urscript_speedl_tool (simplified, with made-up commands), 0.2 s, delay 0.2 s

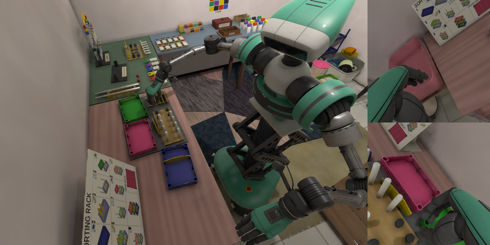R -204 774 835, -6 100 -4, -72 -7 -70, 9, tips 15 35 124, 24 59 125, 7 59 125, -10 40 66, -21 39 60. L 203 671 147, 0 100 1, 94 0 34, 96, tips 15 12 123, 21 -106 124, 4 -106 125, -13 -107 122, -28 -104 102. Base. Camera 907, -3 76 65, 100 4 0

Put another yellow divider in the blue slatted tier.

right: speedl(in_tool([-0.212, -0.057, 0.055, 0.05, -0.01, 0.61]), a=5)
right: rq_move(231)
right: set_thumb([0.000, 0.000, 0.000])
right: set_index([0.000, 0.000, 0.000])
right: set_middle([0.000, 0.000, 0.000])
right: set_ring([0.000, 0.000, 0.000])
right: set_little([0.000, 0.000, 0.000])
left: speedl(in_tool([0.000, 0.000, 0.000, 0.00, 0.00, 0.00]), a=5)
left: rq_move(0)
left: set_thumb([0.000, 0.000, 0.000])
left: set_index([0.000, 0.000, 0.000])
left: set_middle([0.000, 0.000, 0.000])
left: set_ring([0.000, 0.000, 0.000])
left: set_little([0.000, 0.000, 0.000])
set_base([0.000, 0.000, 0.00])
